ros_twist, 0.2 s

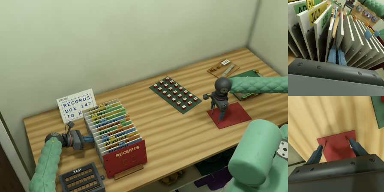R 513 -456 62, 0 0 -100, 92 -40 0, 83. L 809 179 102, -35 -87 -34, -93 29 21, 5. Base. Camera -101 680 1388, 52 -49 -70, -68 -73 -1

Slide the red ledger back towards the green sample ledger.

right_twist: {linear: {x: -0.002, y: 0.008, z: -0.002}, angular: {x: 0.00, y: 0.00, z: 0.00}}
right_gripper: {position: 0.074}
left_twist: {linear: {x: 0.000, y: 0.000, z: 0.000}, angular: {x: 0.00, y: 0.00, z: 0.00}}
left_gripper: {position: 0.000}
cmd_vel: {linear: {x: 0.000, y: 0.000}, angular: {z: 0.00}}
